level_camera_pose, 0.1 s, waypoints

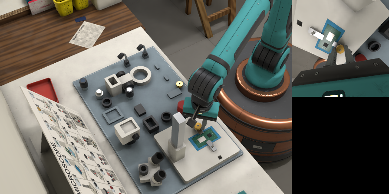R 159 1130 712, 0 100 1, -97 0 23, 25. Camera 1183, -1 80 59, 100 2 0
R540782428500600501403500523025

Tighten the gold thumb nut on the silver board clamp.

R539782428500600500402500522039
